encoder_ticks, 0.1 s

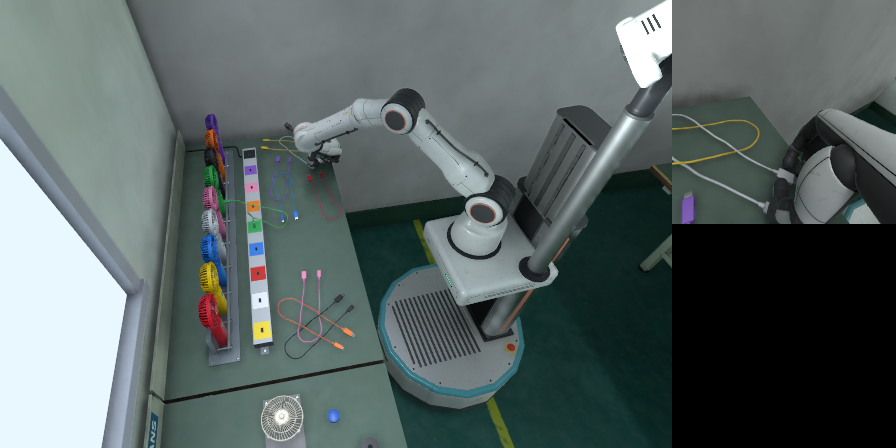R joints 46 51 78 150 -67 -23, 440 -605 3, 15 -22 -96, -86 -50 -2, 8, tips 25 45 155, 25 88 157, 9 62 105, -14 57 94, -30 55 85. Torso joints 479. Base. Camera 675 661 1137, -15 -62 -77, -97 24 -1
2572,2629,2937,3759,1287,1781,8,25,45,155,25,88,157,9,62,105,-14,57,94,-30,55,85,479,0,0,2048

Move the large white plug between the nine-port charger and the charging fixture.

2573,2633,2938,3750,1296,1786,8,25,45,155,24,88,157,9,62,105,-14,57,94,-30,55,85,479,0,0,2048
